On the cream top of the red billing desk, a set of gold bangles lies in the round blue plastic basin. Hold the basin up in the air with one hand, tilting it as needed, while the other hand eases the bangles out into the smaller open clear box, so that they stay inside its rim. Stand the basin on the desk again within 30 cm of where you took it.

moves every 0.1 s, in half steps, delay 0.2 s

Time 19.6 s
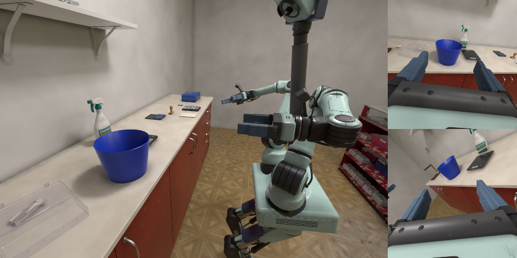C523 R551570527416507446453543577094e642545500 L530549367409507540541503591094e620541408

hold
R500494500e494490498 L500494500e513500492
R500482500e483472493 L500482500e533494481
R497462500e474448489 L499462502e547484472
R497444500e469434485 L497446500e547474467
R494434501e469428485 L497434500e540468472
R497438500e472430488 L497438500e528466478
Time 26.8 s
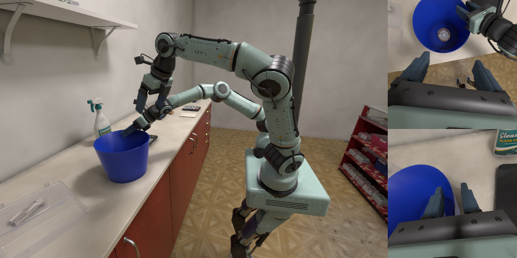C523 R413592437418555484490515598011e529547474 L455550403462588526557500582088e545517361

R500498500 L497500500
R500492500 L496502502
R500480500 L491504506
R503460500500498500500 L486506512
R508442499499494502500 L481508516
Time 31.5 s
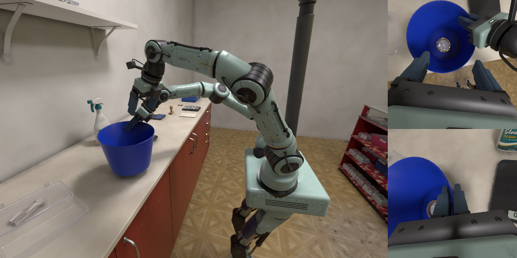C523 R419581436429567478482512598012e530547477 L445554411462588526557500582088e534522366

R534422500501476508500
R527438500501480506500
R520454499499486504500
R510476500
hold
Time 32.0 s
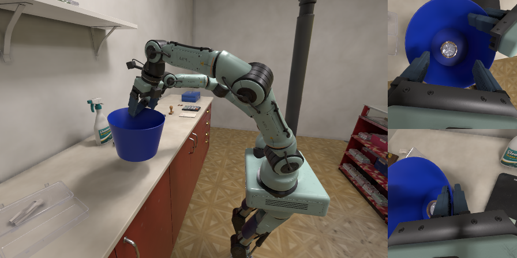C523 R425566436430564468465509593012e534542484 L445554411462588526557500582088e534522366

hold
hold
hold
L499512502
L495528504
L491556506497498500500e501498506
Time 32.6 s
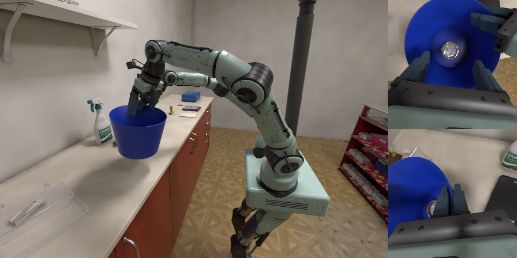C523 R426565436430563467464509593012e535541484 L445554411462588527557500582088e534522366

L484578508e498498510
L481594513496498499500e492502514
L478602514e482508512
L475602514e475514512
L475596512e475516512
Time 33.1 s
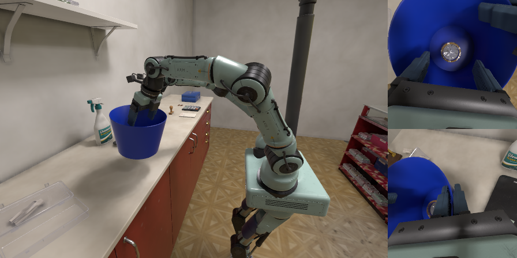C523 R426565436430563467464509593012e535541484 L442570413462589524556502583088e533522367

L480576511
L487554508
L492528504
L496512502
hold
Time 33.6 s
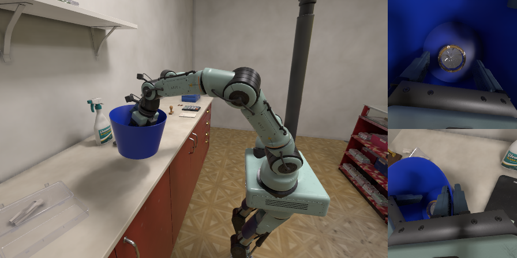C523 R426565436430563467464509593012e535541484 L438586415462589524556502583088e528525369

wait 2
L500504500
L499512502
L495524504
L494532505
L491538506502502501500
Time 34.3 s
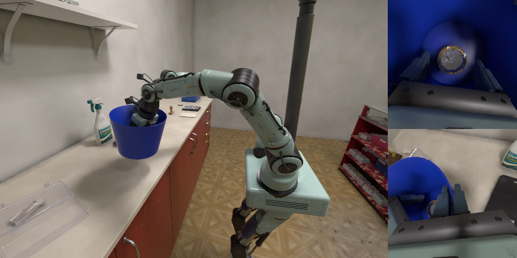C523 R426565436430563467464509593012e535541484 L438588415462589524556502583088e527526369

L491538506
L492532504
L495524504
hold
hold
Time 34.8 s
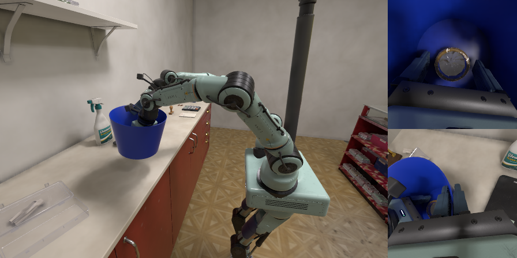C523 R426565436430563467464509593012e535541484 L436595416461589525557501582088e525528370

hold
L501500498500500500474
hold
hold
hold
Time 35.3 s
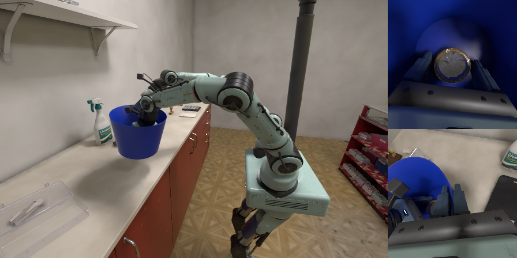C523 R426565436430563467464509593012e535541484 L436596416461589525557501582069e525528370

L500498500
L502490501500500500493
L503478500e509490509
L508454496e520480509
L513432492
L522406489
L528390485
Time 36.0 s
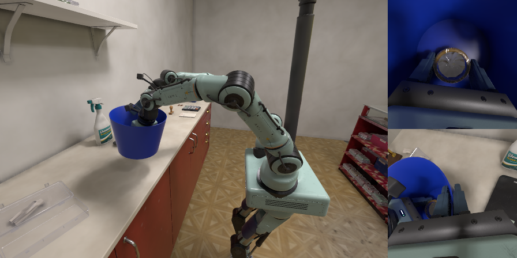C523 R426565436430563466464510593012e535541484 L436591416461589525557501582069e527525371

L532378483
L533376481
L531378480
L524384476500498500500
L503408461500496503500
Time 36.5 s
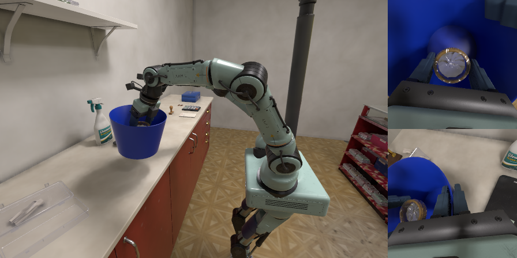C523 R426565436430563467464510593012e535541485 L442567412461589525557501582069e535520370

L479434443503494507500
L450468421502494511500
L431490407502492514500
L419506399503490517500
L417514400503490517500
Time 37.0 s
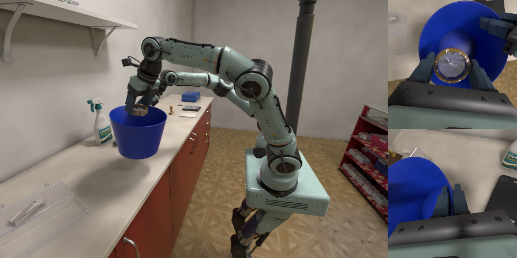C523 R426565436430563467464510593012e535541485 L440551401457587525554503584069e534521369

L422532406503490517500
L427550412502490514500
L434570420502490514500
L436584423504492512500
L440590426504492512500
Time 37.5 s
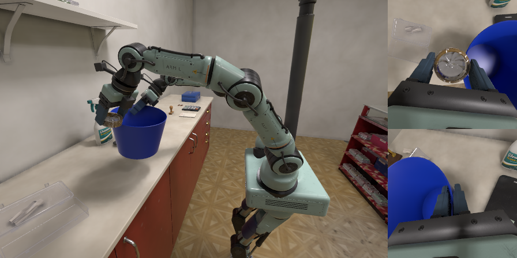C523 R426565436430563467464510593012e535541484 L423557381446581523547506588069e527527364

L441594427504492512500e469544464
L443592428502492511500
L441592427501492513500
L441592427501494513500
L441592427502492514500
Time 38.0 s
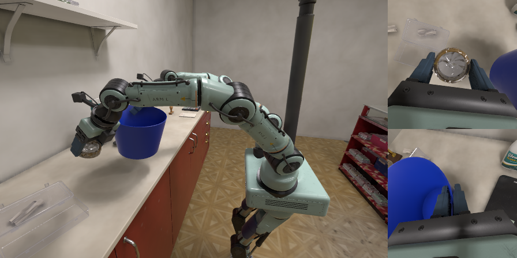C523 R426565436430563467464510593012e535541484 L410577365438575522541508591069e520537357

L444590431504492512500
L447582436502492511500
L458566448501494508500
L470548462
L483524478
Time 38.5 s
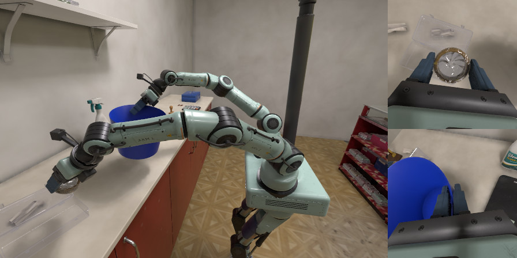C523 R426565436430563467464510593012e535541484 L398596351431569519536510593069e511553352

L493510493500500503500
L498500499
hold
hold
L495510497
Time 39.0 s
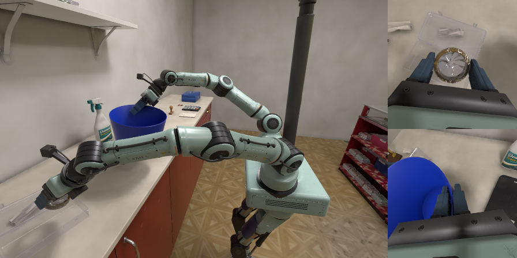C523 R426565436430563467464510593012e535541484 L395600347429568519535510593069e510557352

L490520493
L482540490
L478552487500498500500
L481564489
L487564491
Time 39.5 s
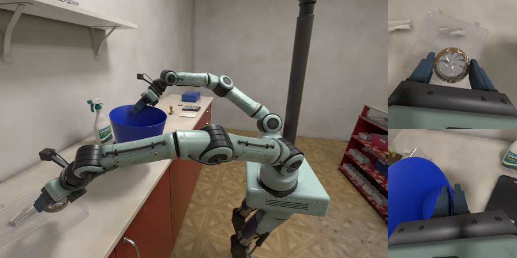C523 R426565436430563467464510593012e535541484 L393604346429568519535510593069e507564352

L495554497
L500542497
L500534500
L500528500
L500524500
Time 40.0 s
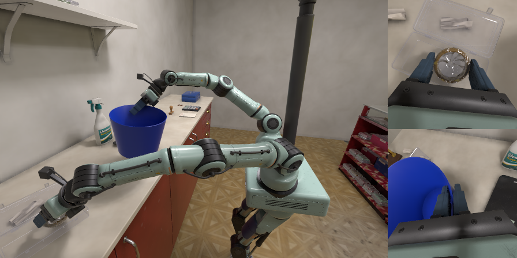C523 R426565436430563467464510593012e535541484 L391616344429568518534510594069e505571352

L500520500
L500520500
L500522500500500497510
hold
hold
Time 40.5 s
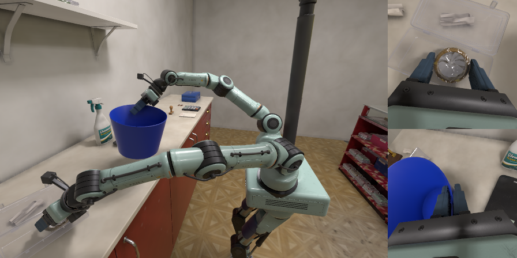C523 R426564436430563466464510593012e535541484 L390619344428567518534511594073e504573352

hold
hold
hold
hold
R496508499498502499500 L503492500
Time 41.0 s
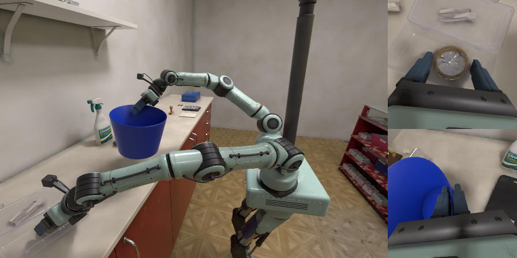C523 R426565436430563467464510593012e535541484 L390621344429568518534510594079e504574352

R490520500496506495500 L504480501
R481542499493512493500 L506460499
R472558498492518490500 L510446500500500500515
R466572496491524489500 L520436502
R463578496491526489500 L535428505
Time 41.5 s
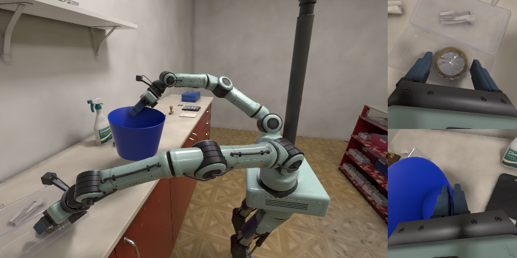C523 R424569436430564468469513594012e533544482 L391618344429568518534510594081e505570352

R466580496489524488500 L552428510
R470578498490522490500 L566428514e568390477
R477570498493516493500 L573432517
R486562500495512494500 L572436516
R494550498 L558450514
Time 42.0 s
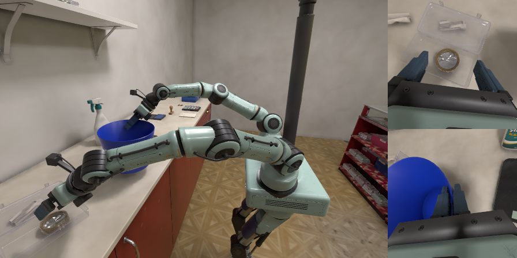C523 R416586435431568476487521597012e526553475 L400603346429568518534510594094e517548348

R497538500e497504500 L542464510
R499526502e500498503 L523482506
R498514499499500502538e502496501
hold
R502504501500500500500
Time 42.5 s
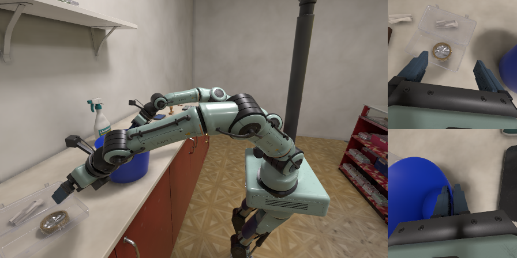C523 R415595435431569478491522597012e525554474 L411593348429568518534511594094e525538347

R502500501
L500498500
hold
hold
hold
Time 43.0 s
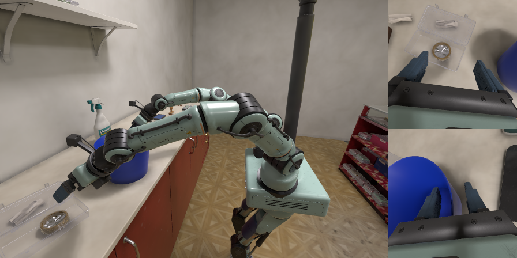C523 R415596435431569478491522597050e525555475 L411594348429568518534510594094e525538347

R504492501
R509480504
R518460505
R526444508 L500500500
R533432509
R540428509500500500540
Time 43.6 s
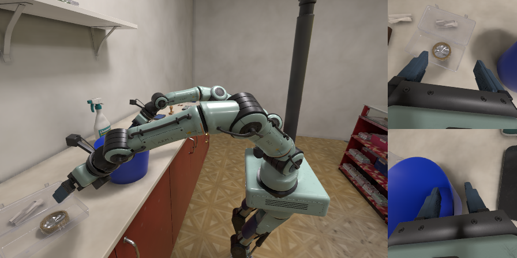C523 R417592436431569478491522597050e528551476 L411593348429568518534510594094e525538347

R550428506500500500540
R559428503500500500527
R564430499
R566436497
R554450496
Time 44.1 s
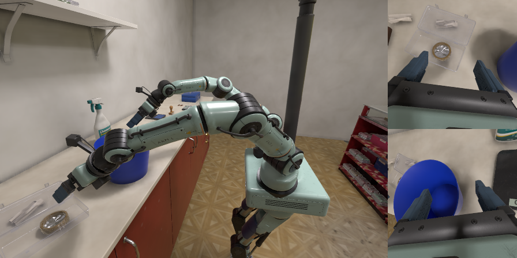C523 R427576437431569478491522597094e537538482 L411594348429568518534510594094e525538347

R540466499
R520482499
hold
hold
R500500500
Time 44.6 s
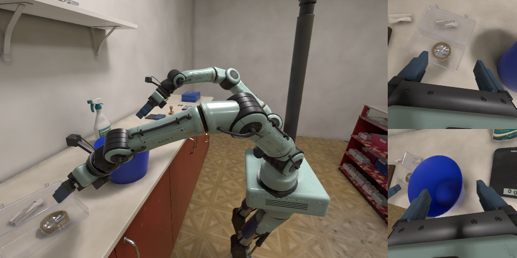C523 R436568437431569478491522597094e543532484 L411593348429568518534510594094e525538347

hold
hold
hold
hold
hold
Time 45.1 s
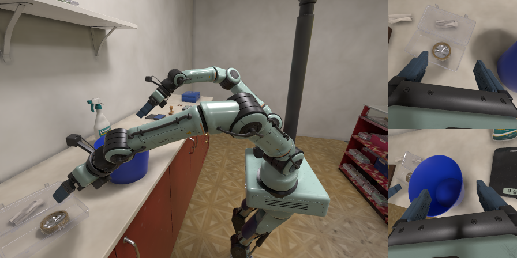C523 R436567437431569478491522597094e543532484 L411593348429568518534510594094e525538347

hold
hold
hold
hold
hold
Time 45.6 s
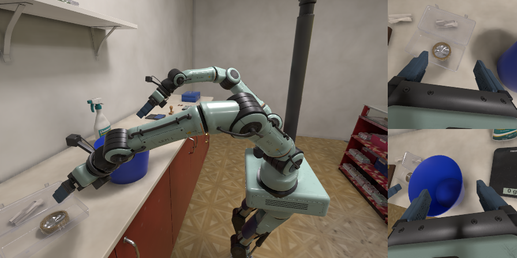C523 R436567437431569478491522597094e543532484 L411593348429568518534510594094e525538347

done
